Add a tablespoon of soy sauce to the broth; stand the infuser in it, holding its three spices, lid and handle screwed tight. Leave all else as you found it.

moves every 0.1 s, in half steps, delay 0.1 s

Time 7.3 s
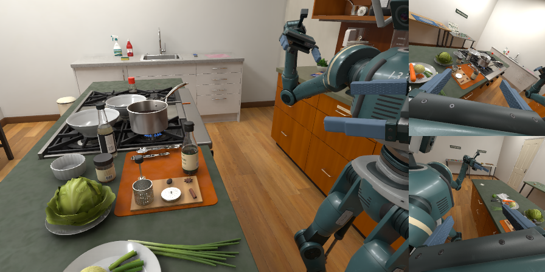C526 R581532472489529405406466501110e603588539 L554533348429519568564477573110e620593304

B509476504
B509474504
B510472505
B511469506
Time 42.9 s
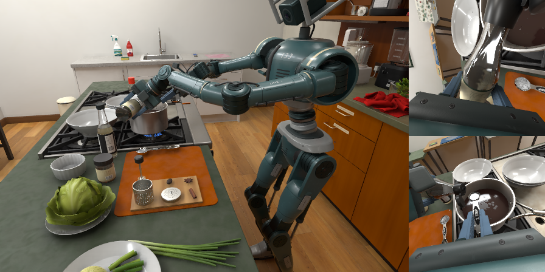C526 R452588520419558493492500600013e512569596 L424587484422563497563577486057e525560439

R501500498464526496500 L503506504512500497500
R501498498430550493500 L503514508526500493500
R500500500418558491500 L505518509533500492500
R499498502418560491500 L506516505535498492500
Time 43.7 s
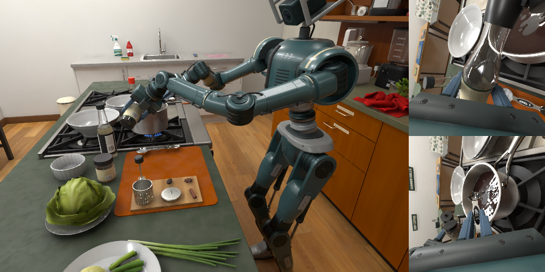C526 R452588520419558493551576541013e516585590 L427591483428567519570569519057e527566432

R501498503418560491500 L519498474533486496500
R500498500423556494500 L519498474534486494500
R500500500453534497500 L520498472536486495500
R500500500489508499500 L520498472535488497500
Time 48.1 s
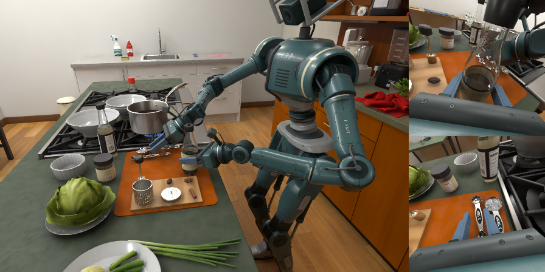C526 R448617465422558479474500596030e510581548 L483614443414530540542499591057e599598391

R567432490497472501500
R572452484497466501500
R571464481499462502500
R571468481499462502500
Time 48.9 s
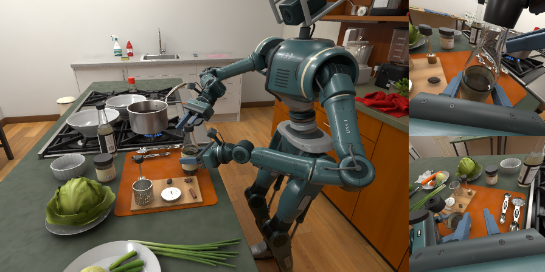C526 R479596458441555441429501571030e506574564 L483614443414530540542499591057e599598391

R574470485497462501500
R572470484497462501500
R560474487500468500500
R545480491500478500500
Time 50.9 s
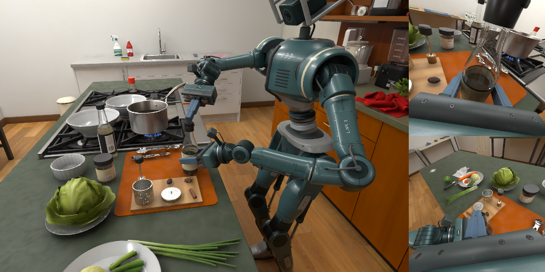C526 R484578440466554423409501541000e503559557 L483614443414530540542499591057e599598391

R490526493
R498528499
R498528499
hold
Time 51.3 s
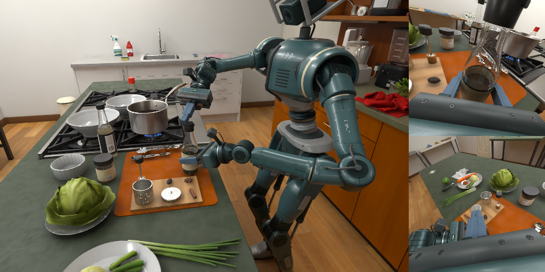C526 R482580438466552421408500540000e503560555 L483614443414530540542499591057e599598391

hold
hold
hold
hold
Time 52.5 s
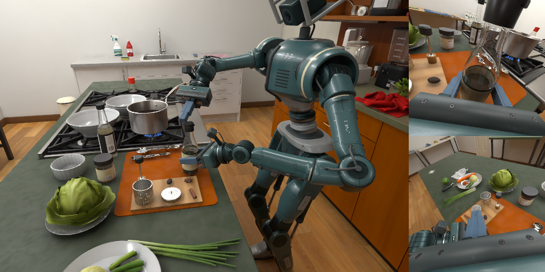C526 R481578438466553422409501541000e503559555 L483614443414530540542499591057e599598391

R479470503503508499500 Le504510511
Le508526524
R500500500 L499500502e510536534
Le509542540
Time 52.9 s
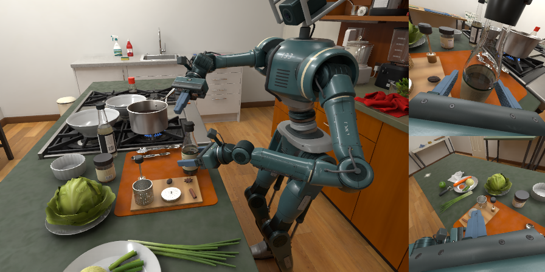C526 R477571439463554425411501545000e503554554 L483614443414530540542499591085e600601393

Le509542546
Le508544553
R484506501503504499500 L511496496e517532544
R441518507505518498500 L537488484e538504509
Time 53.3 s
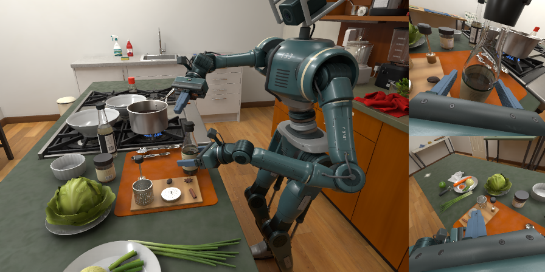C526 R477571439462555425411501546000e502554554 L483614443413530540542499591085e602610403

R406526510506530496500 L558480468498502499500e558470473
R395530511507534495500 L567478453499506497500e566440443
R402530510507532495500 L558480444496512494500e553414423
R420524510506526496500 L533488432494520490500e520408423
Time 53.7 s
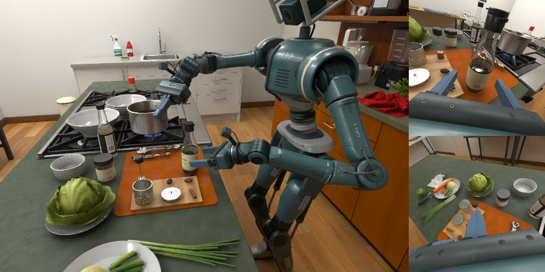C526 R457577442450560438423501564000e503553549 L496610435415532543545499589085e614604399

R443516508505518498500 L514494422490526488500e492430443
R471508504 L504496419490528488500e478462467
L504496424490530488500
L505494422490530488500
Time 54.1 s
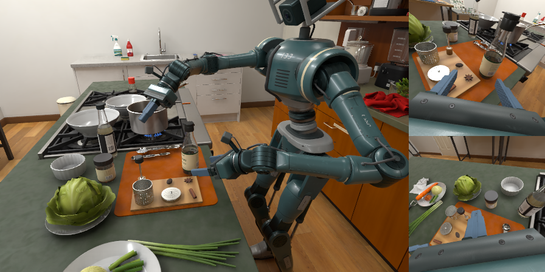C526 R447580443445563445430501571000e505553543 L498609418428543555561501579085e614590386

L505496422489530486500
L505498422489528486500
L505498427490526488500
L506498443492522489500
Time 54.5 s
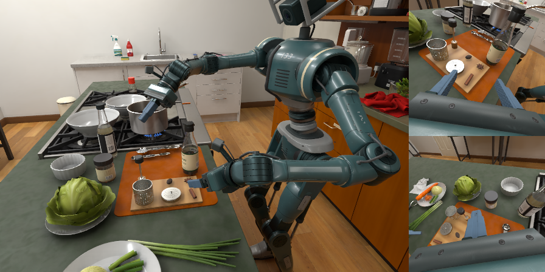C526 R447580443444562445430500571000e505553543 L499607401446553565577501564085e603585382

L503500462495516493500
L502502481
hold
L500500500
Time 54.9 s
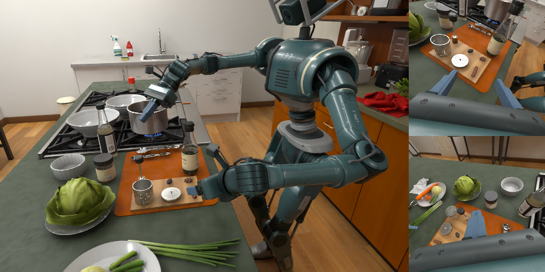C526 R447580443444562445430500571000e505553543 L499607394454557568583500556085e595583381

hold
hold
R499500502 L499500502
R500500504500502500500 L500500504 B501501501
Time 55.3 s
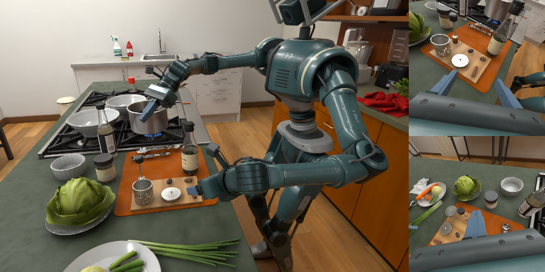C526 R447580443444562445430500571000e505553543 L499607394454557568583500556085e595583381

R500500509 L499500506 B501503501
R500502509 L498500508 B501504501
R499502511 L499502511 B501504501
R500500513 L498500513500502500500 B502504502
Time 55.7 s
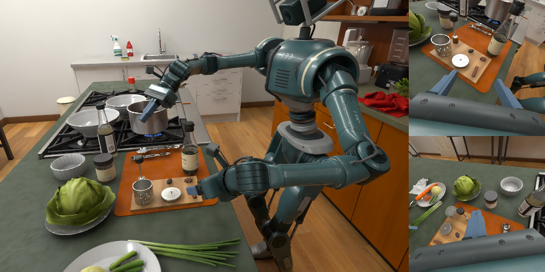C526 R447580443444562445430500572000e504553543 L499607394454558567582500557085e596583380

R498500517 L497500514 B502505502
R498500519500502500500 L497500516 B502506503
R499500520 L498502519 B502507503
R500500522 L498500521500502500500 B503508503
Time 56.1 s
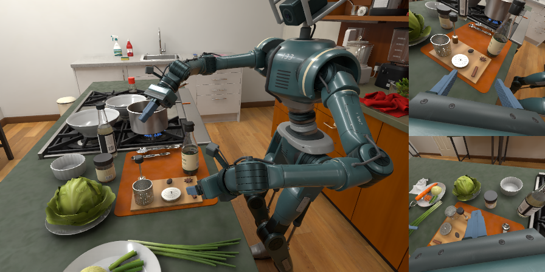C526 R447580443444562445430500572000e503554544 L499607394454558568583500556085e596583378

R499500524 L498500523 B503509503
R498500528500502500500 L495500524 B503509504
R501500530 L497500525500502500500 B504510504
R500500531500502500500 L498500528 B504511504
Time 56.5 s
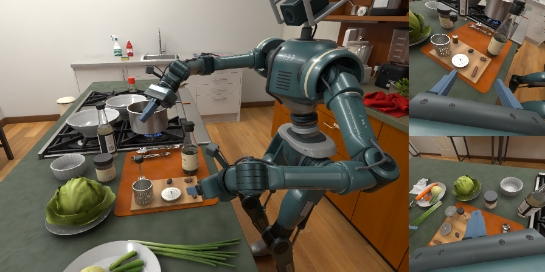C526 R447580443444562445430500572000e501554544 L499607394454558567582500557085e597584375

R498502532 L495500529500502500500 B504511504
R499502533500502500500 L496500531 B504511504
R499500538 L495498533500502500500 B504512505
R497500538500502500500 L497500534 B505513505
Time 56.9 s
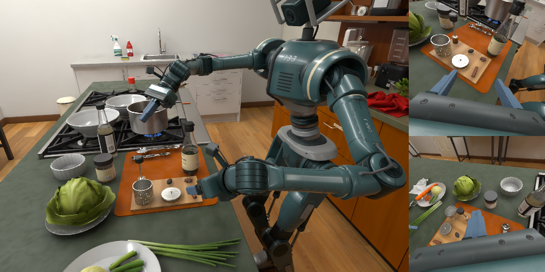C526 R447580444444562445430500572000e499555545 L499607394454558567583500556085e598585370

R498500537 L495500533500502500500 B505513505
R499500539500502500500 L494502535500504500500 B505514505
R499500544500504500500 L494498539 B505514506
R499500544 L496498540500502500500 B505514506
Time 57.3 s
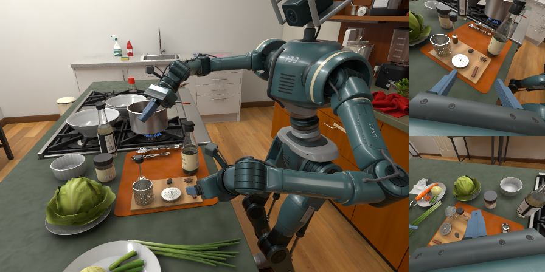C526 R447580444444562445430500572000e497555546 L499607394455558568583500556085e598586364

R500500542501502498500 L495500538500502500500 B505515506
R499500544 L494500539 B505516506
R499500544500502500500 L496502540500502500500 B506516506
R498500546500504500500 L495500542500504500500 B506515506
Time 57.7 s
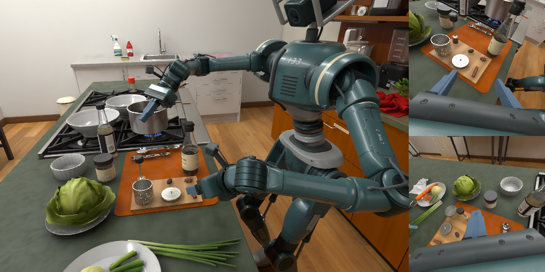C526 R447580444444562445430500572000e496555546 L499607394454558567583500556085e598588358

R497500547 L493500541 B506515506
R499502548500502500500 L494500544500502500500 B505516506
R500502547500502500500 L495498542500502500500 B505516506
R500500547500504500500 L495500542500504500500 B506516507
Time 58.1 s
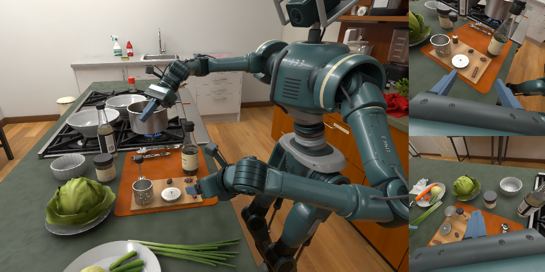C526 R447580444444562445430500572000e496556546 L499607395454558567583500556085e598590352

R499500548 L495500542 B506516507
R497502547501502498500 L494500544500502500500 B506516506
R500500547500502500500 L495500542500502500500 B506516506
R500500547500504500500 L495500542502504501500 B506516506
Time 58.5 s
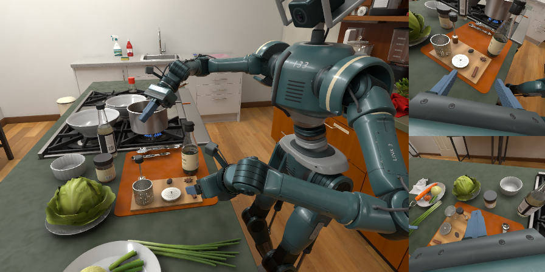C526 R447580444444562445430501572000e496556546 L499607395455558567583500556085e597592346

R498500546 L493500541 B505516506
R498500546500502500500 L495500542500502500500 B505516506
R500500547500502500500 L496498540500502500500 B505515506
R499500544500502500500 L494500539500502500500 B506515506
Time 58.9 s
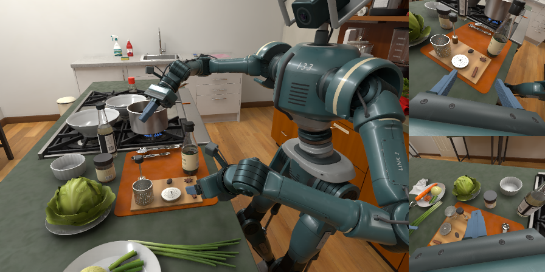C526 R447580444444562445431501572000e498556545 L499607394455558568583499556085e595594341

R497502543500502500500 L494500539500502500500 B506515506
R498502541500502500500 L495500538500502500500e481514515 B505514506
R500500542500502500500 L496500536500502500500 B505514506
R500500542500502500500 L497500538500504500500 B505514505
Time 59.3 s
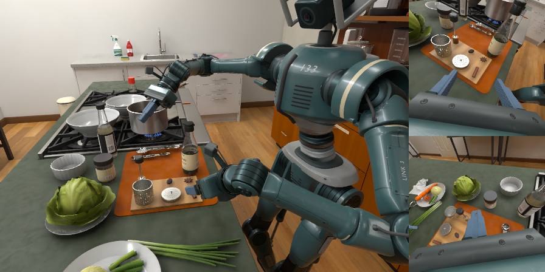C526 R447580444444562445430501572000e501555545 L499607394454558568583499556085e593597336

R498500537501504498500 L494500535 B504513505
R499500535 L496500531500502500500 B504512505
R500498536500502500500 L498498532 B504512505
R499500535 L496498531500502500500 B504512504
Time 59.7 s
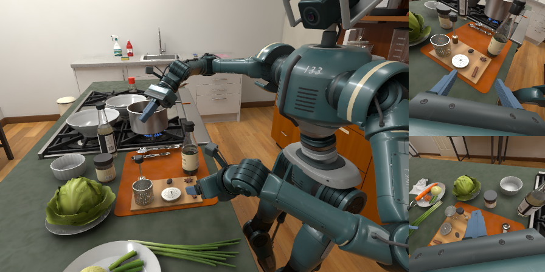C526 R447580444444562446431501572000e504554544 L499607394455558568583499556085e591599333

R499500530 L496500527 B504511504
R499500529500502500500 L496500527500502500500 B504510504
R499500529 L496500527 B504509504
R498502528500502500500 L498500523 B503509503
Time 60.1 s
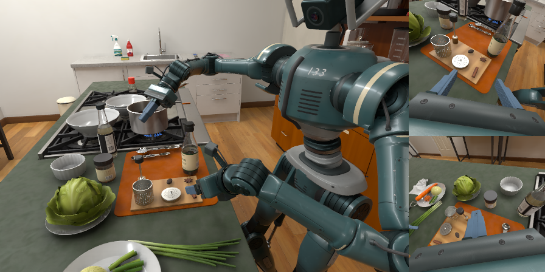C526 R447580444444562445431501572000e506554543 L499607394455558568583499556085e589600330

R499502524 L498500521500502500500 B503508503
R501500521 L498500519 B503507503
R499500520 L497500516 B502507503
R498500519500502500500 L498500517 B502506502
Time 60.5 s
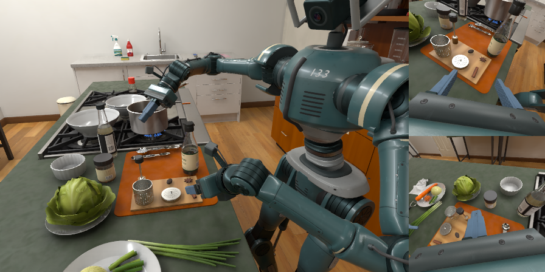C526 R447580444444562445430501572000e509553542 L499607394455558568583499556085e588601328

R502500514 L499500515 B502505502
R500500513 L498500513 B502504502
R499502511 L498500508500502500500 B501504502
R498500508 L499500506 B501503501
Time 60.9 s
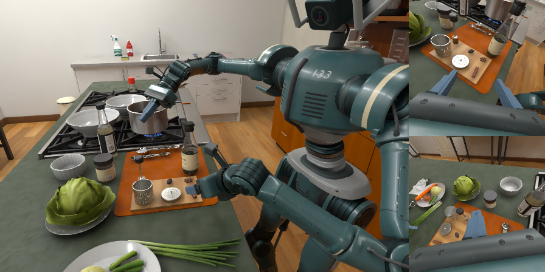C526 R447580444444562445431501572000e511553541 L499607394455558568583499556085e587602326

R500500504 L500500504 B501502501
R500500504
L499500502
hold
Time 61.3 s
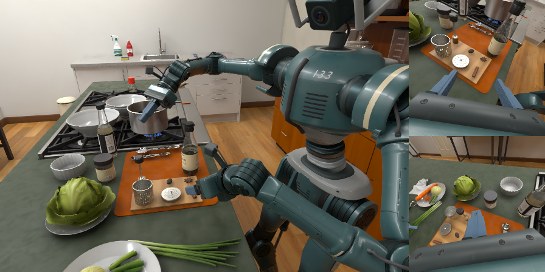C526 R447580444444562445430501572000e511553541 L499607394455558568583499556085e587602326

hold
L500500500
hold
hold
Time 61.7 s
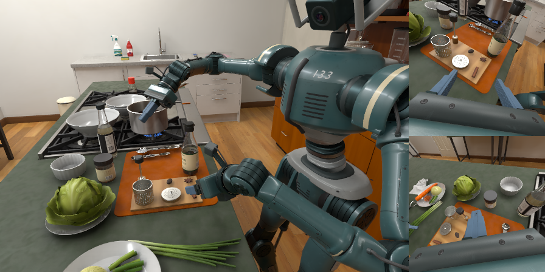C526 R447580444444562445430501572000e511553541 L499607394455558568583499556085e587602326

L487524522500500500460
L473546542500498500460
L467556550498498499460
L468556547498498499462
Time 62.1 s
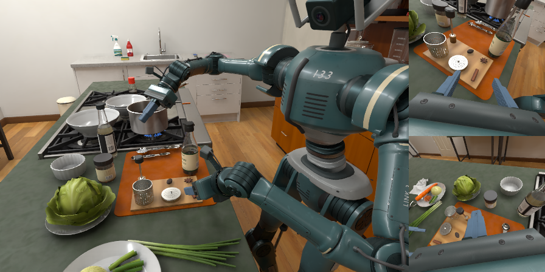C526 R447580444444562445430501572000e511553541 L496612399455558568583499556072e584605330

L479546534
L489534519
L496518507
L499506502
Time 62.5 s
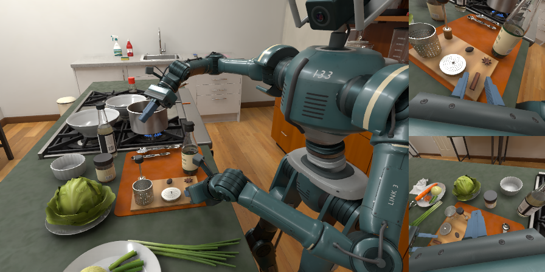C526 R447580444444562445430501572000e511553541 L491623407454558567582499557034e581608336

hold
hold
L500500500500500500497
hold
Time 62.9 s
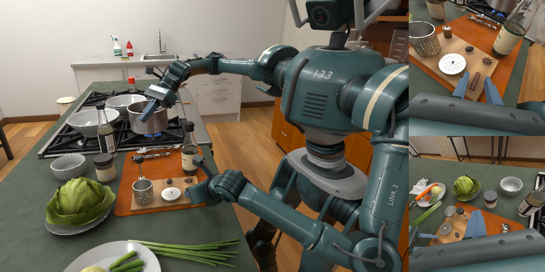C526 R447580444444562445430501572000e511553541 L491623407454558567582499557034e581609337

L500500500500500500497
hold
L500500500500500500497
hold
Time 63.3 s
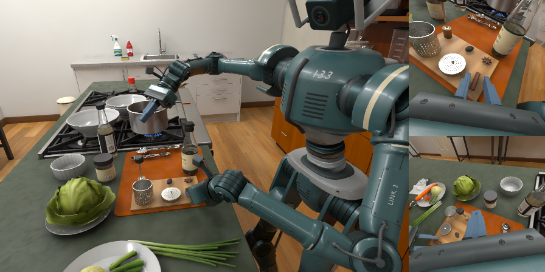C526 R447580444444562445430501572000e511553541 L491623407454558567582499557026e581609337

L500500500500500500497
hold
L500498500500500500497
hold
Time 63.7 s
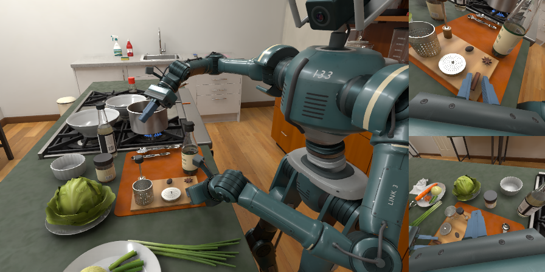C526 R447580444444562445430501572000e511553541 L491623407454558567582499557023e581609337

L500500500500500500497
hold
L500500500500500500497
hold
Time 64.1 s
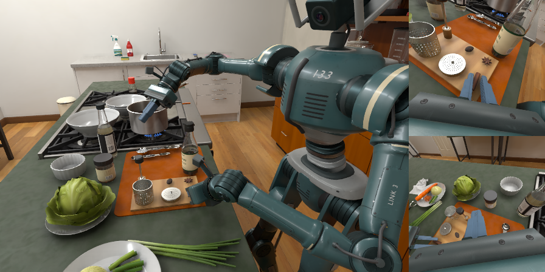C526 R447580444444562445430501572000e511553541 L491623407454558567582499557014e581609337

L500500500500500500497
hold
L500500500500500500497
hold
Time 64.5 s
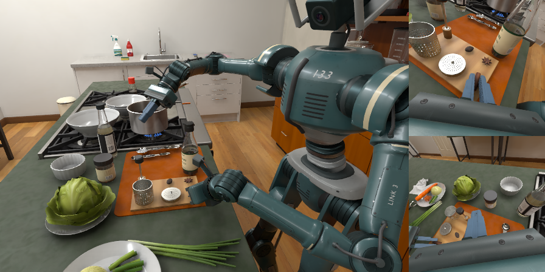C526 R447580444444562445430501572000e511553541 L491623407454558567582499557011e581609337

hold
hold
L498486499
L496456498
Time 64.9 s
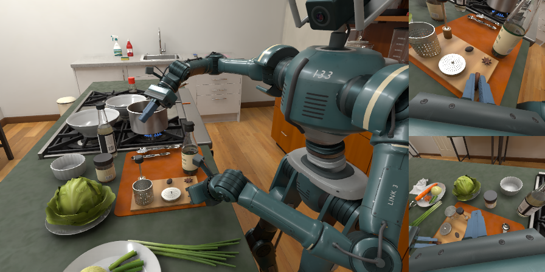C526 R447580444444562445430501572000e511553541 L491623407454558567582499557010e581609337

L479438497496500498500
L453440491490500493500
L430448488486500489500
L416460486482500487500
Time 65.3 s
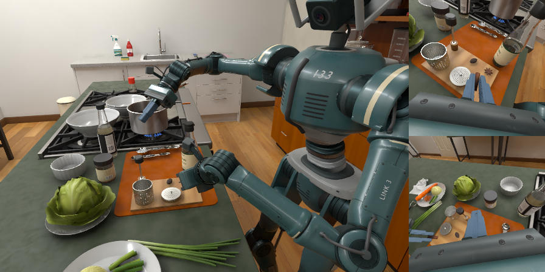C526 R447580444444562445430501572000e511553541 L484610406456563564582499557010e572604336

L410470483479498488500
L409480482479498488500
L415490483481498489500
L428500487483498489500
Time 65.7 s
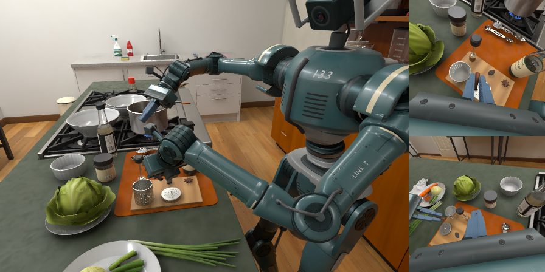C526 R447580444444562445431501572000e511553541 L464605403463576554582499557010e551589343

L453504491488498492500
L478504494
L493502496
hold
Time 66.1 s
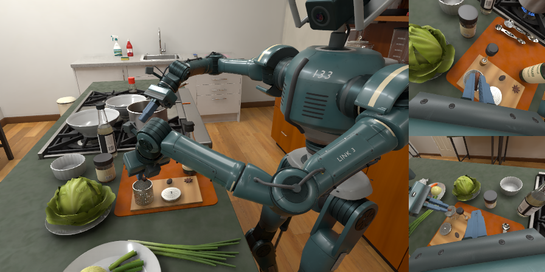C526 R447580444444562445430501572000e511553541 L455605401466581548581499558010e542580349

hold
hold
L497520501
L495538502
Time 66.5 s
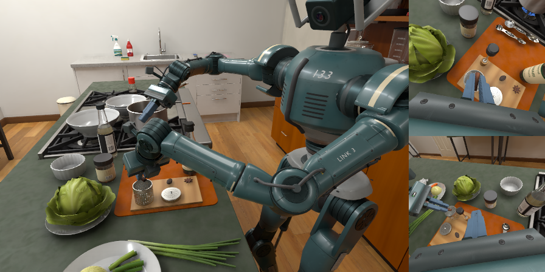C526 R447580444444562445430501572000e511553541 L455605401466581548581500558010e542580350

L496542500
L498536499e504518511
L500522500
hold
